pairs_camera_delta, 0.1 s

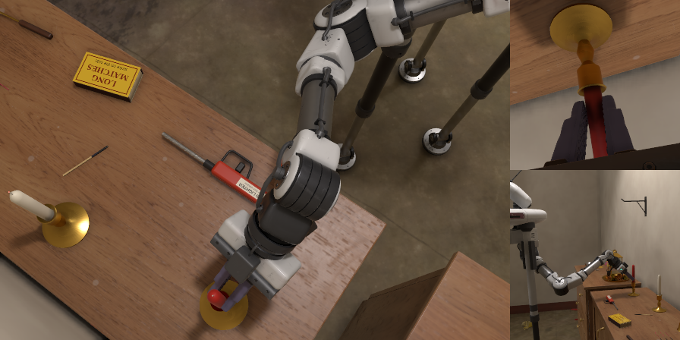R -45 179 727, -48 71 51, 72 65 -22, 17. Camera 859, -1 -31 -95

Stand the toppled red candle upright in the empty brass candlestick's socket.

position x=+0 y=+3 z=+9 rotation rx=+0.3 ry=+0.4 rz=-0.1 grip=-17
